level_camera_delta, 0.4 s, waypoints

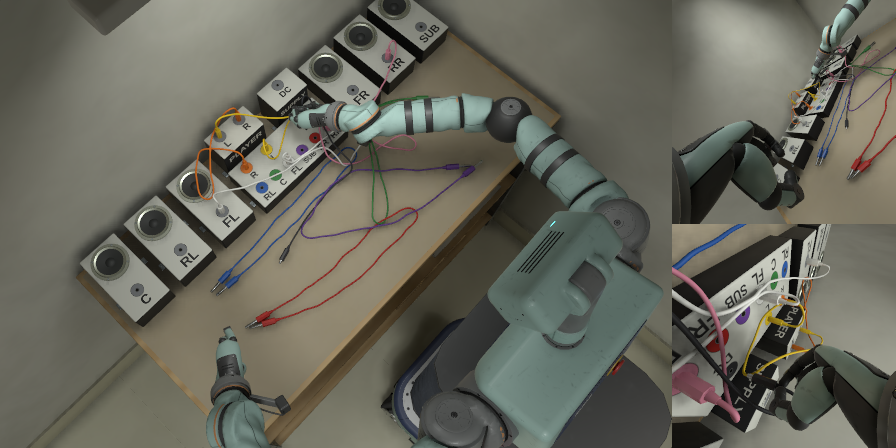R -81 1300 751, -30 53 79, -93 1 -36, 0, tips 15 32 91, 16 46 92, 6 38 53. L -187 1191 179, -8 97 25, 29 26 -92, 12, tips 14 -22 90, 14 -57 91, 5 -37 62. Base. Camera 1421, 0 94 34, 100 0 0

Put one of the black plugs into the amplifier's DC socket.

R491519519504495502500t502516489i504484488m500500500 L500500500500500500501t500500500i500500500m500500500 B500500500
